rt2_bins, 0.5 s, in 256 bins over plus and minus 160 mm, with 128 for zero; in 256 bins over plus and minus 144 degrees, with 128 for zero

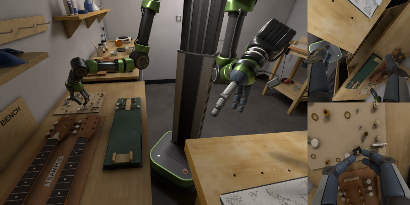R 524 -433 61, -10 0 -100, -55 84 6, 14, tips 0 -16 146, 12 15 147, -12 14 146. L 441 323 273, 27 -9 -96, 91 -31 29, 126, tips 0 75 145, 12 -74 147, -12 -74 147. Base. Camera 880 360 557, -67 -49 -56, -58 81 -2

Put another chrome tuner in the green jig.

0 128 128 122 128 128 128 234 128 129 128 128 127 127 128 127 128 128 128 128 128 128 128 0 128 128 128 128 128 128 128 128 128 128 128 128
